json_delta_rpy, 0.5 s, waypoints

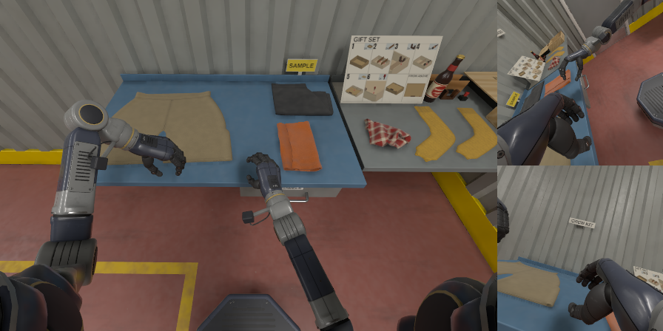R 519 -4 946, 67 45 -59, 69 -8 72, 40, tips 15 19 124, 21 74 126, 4 75 126, -13 75 121, -27 77 109. L 474 238 994, 0 0 -100, -18 98 0, 37, tips 15 -21 124, 21 -72 125, 4 -73 125, -12 -73 122, -27 -75 110. Base. Head 0 53. Camera 108 1 1507, 61 0 -80, 0 -100 0

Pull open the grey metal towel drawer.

{"right": {"position": {"x": -95.7, "y": -129.4, "z": -106.7}, "rotation": {"roll": -16.3, "pitch": -6.4, "yaw": -15.3}, "grip": 0.41, "thumb": {"thumb_x": 0.2, "thumb_y": 0.2, "thumb_z": 0.1}, "index": {"index_x": 0.0, "index_y": 0.7, "index_z": -0.3}, "middle": {"middle_x": 0.0, "middle_y": -0.3, "middle_z": 0.5}, "ring": {"ring_x": -0.1, "ring_y": 0.5, "ring_z": -0.1}, "little": {"little_x": 0.2, "little_y": 0.0, "little_z": 0.0}}, "left": {"position": {"x": -0.1, "y": 0.0, "z": 0.1}, "rotation": {"roll": 0.1, "pitch": 0.0, "yaw": 0.0}, "thumb": {"thumb_x": 0.1, "thumb_y": 0.2, "thumb_z": -0.2}, "index": {"index_x": 0.1, "index_y": -0.4, "index_z": 0.1}, "middle": {"middle_x": 0.0, "middle_y": 0.1, "middle_z": 0.0}, "ring": {"ring_x": -0.1, "ring_y": 0.7, "ring_z": 0.2}, "little": {"little_x": 0.1, "little_y": -0.2, "little_z": 0.0}}, "head": {"pan": 0.0, "tilt": -0.1}}
